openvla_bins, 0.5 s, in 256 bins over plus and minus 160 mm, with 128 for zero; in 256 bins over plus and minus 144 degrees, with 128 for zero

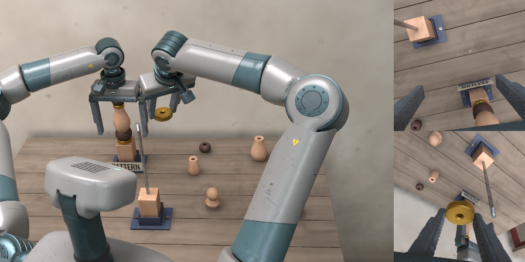R -91 -55 1270, -15 45 88, -91 28 -29, 50. L -222 0 1461, 5 81 58, -99 -5 16, 128. Base. Camera 1075, -5 -81 -58

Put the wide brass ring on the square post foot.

91 127 119 128 128 128 80 128 128 128 128 128 128 255 128 128 128
